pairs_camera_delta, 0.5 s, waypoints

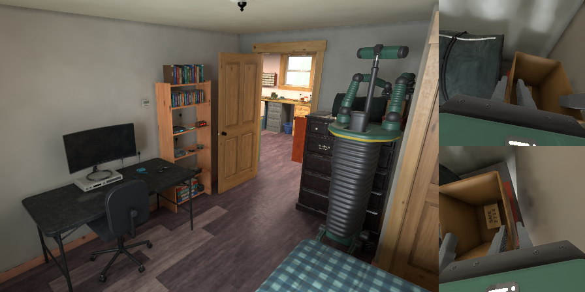R 1830 -428 2546, 22 82 53, 71 23 -66, 24. L 1731 -476 2644, 57 36 74, 71 23 -66, 24. Base. Camera 1185, 1 -95 -31

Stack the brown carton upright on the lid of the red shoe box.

R: position x=-33 y=-40 z=-48 rotation rx=-0.2 ry=-0.1 rz=+0.2 grip=+1 | L: position x=-33 y=-39 z=-48 rotation rx=+0.0 ry=+0.1 rz=-0.1 grip=+1 | base forward=+0 left=+0 turn_left=+0.0
